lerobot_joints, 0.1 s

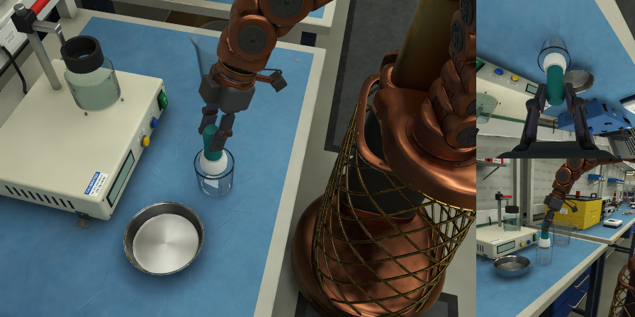R joints 76 5 -12 22 34 20 -30, 312 -479 178, 23 -26 -94, 75 66 0, 33. Torso joints 545. Camera 768 -314 773, -57 -15 -81, -25 97 0
{"j1.pos": 75.6, "j2.pos": 5.0, "j3.pos": -12.3, "j4.pos": 22.2, "j5.pos": 34.0, "j6.pos": 19.6, "j7.pos": -30.0, "grip.pos": 34, "t1.pos": 545.5}

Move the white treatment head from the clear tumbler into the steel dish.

{"j1.pos": 77.9, "j2.pos": 5.4, "j3.pos": -13.0, "j4.pos": 19.3, "j5.pos": 33.0, "j6.pos": 22.5, "j7.pos": -25.4, "grip.pos": 0, "t1.pos": 545.5}
